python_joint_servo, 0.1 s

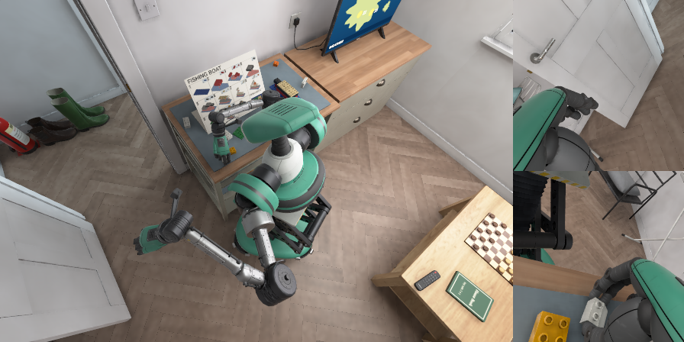R joints 82 29 -70 109 106 -85 -59, 363 27 31, -1 1 -100, -72 69 1, 28, tips 15 26 124, 23 69 125, 6 69 125, -10 40 64, -21 39 58. L joints 95 145 -43 131 104 -83 33, 245 500 265, 0 1 -100, -77 -64 0, 96, tips 15 12 123, 21 -106 124, 4 -106 125, -13 -107 122, -28 -104 102. Torso joints 145. Base. Camera -73 468 1054, 23 -41 -88, -83 -56 4
right.servo_j([1.426, 0.499, -1.215, 1.895, 1.842, -1.488, -1.031])
right.gripper.move(0.028)
right.move_thumb(0.015, 0.026, 0.124)
right.move_index(0.023, 0.069, 0.125)
right.move_middle(0.006, 0.069, 0.125)
right.move_ring(-0.010, 0.040, 0.064)
right.move_little(-0.021, 0.039, 0.058)
left.servo_j([1.658, 2.530, -0.743, 2.281, 1.822, -1.452, 0.580])
left.gripper.move(0.096)
left.move_thumb(0.015, 0.012, 0.123)
left.move_index(0.021, -0.106, 0.124)
left.move_middle(0.004, -0.106, 0.125)
left.move_ring(-0.013, -0.107, 0.122)
left.move_little(-0.028, -0.104, 0.102)
torso.move(0.145)
base.move(0.000, 0.000, 0.000)

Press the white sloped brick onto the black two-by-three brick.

right.servo_j([1.438, 0.495, -1.202, 1.896, 1.854, -1.499, -1.020])
right.gripper.move(0.013)
right.move_thumb(0.016, 0.037, 0.122)
right.move_index(0.023, 0.062, 0.124)
right.move_middle(0.006, 0.062, 0.123)
right.move_ring(-0.010, 0.040, 0.062)
right.move_little(-0.020, 0.039, 0.055)
